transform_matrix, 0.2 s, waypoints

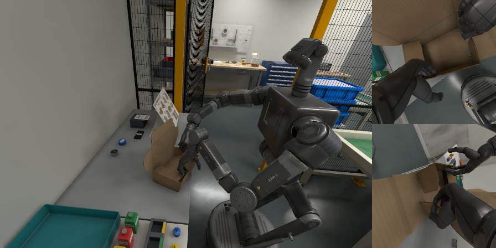R 495 -116 848, 46 7 -88, -15 99 0, 0, tips 17 36 106, 19 50 107, 7 45 63, -10 43 56, -22 42 51. L 426 67 884, -41 5 -91, -91 10 41, 61, tips 15 -9 124, 21 -84 126, 4 -85 125, -12 -92 120, -27 -87 109. Base. Camera 451 715 1523, 3 -87 -49, -100 -6 5
right matrix: -0.874 -0.150 0.463 0.495 -0.132 0.989 0.072 -0.116 -0.468 0.002 -0.884 0.848; gripper: 0.000; thumb: 0.017 0.036 0.106; index: 0.019 0.050 0.107; middle: 0.007 0.045 0.063; ring: -0.010 0.043 0.056; little: -0.022 0.042 0.051
left matrix: -0.111 -0.907 -0.405 0.426 -0.994 0.099 0.051 0.067 -0.006 0.408 -0.913 0.884; gripper: 0.061; thumb: 0.015 -0.009 0.124; index: 0.021 -0.084 0.126; middle: 0.004 -0.085 0.125; ring: -0.012 -0.092 0.120; little: -0.027 -0.087 0.109
base: 0.000 0.000 0.000

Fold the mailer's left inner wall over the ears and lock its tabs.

right matrix: -0.872 -0.164 0.461 0.494 -0.147 0.986 0.072 -0.116 -0.466 -0.005 -0.885 0.846; thumb: 0.018 0.049 0.100; index: 0.023 0.034 0.094; middle: 0.007 0.044 0.063; little: -0.021 0.041 0.051
left matrix: -0.111 -0.908 -0.404 0.426 -0.994 0.099 0.050 0.067 -0.005 0.407 -0.913 0.883; index: 0.021 -0.085 0.126; ring: -0.013 -0.090 0.121; little: -0.028 -0.086 0.110
base: 0.000 0.001 0.001
